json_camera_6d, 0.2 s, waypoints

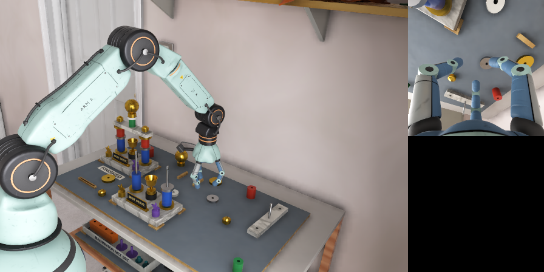R 1 156 1228, -7 91 40, 61 -28 74, 56, tips 0 -36 146, 31 18 147, -31 18 147. Base. Camera 754, 6 -91 -41
{"arm": {"position": [0.001, 0.156, 1.228], "rotation": [-0.790, -0.297, 0.536, 0.609, -0.282, 0.741], "gripper": 0.056, "thumb": [0.000, -0.036, 0.146], "index": [0.031, 0.018, 0.147], "middle": [-0.031, 0.018, 0.147]}, "base": [0.000, 0.000, 0.000]}

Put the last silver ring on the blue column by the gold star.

{"arm": {"position": [0.028, 0.176, 1.263], "rotation": [-0.791, -0.293, 0.537, 0.608, -0.291, 0.738], "gripper": 0.056, "thumb": [0.000, -0.035, 0.146], "index": [0.031, 0.018, 0.147], "middle": [-0.031, 0.017, 0.147]}, "base": [0.000, 0.000, 0.000]}
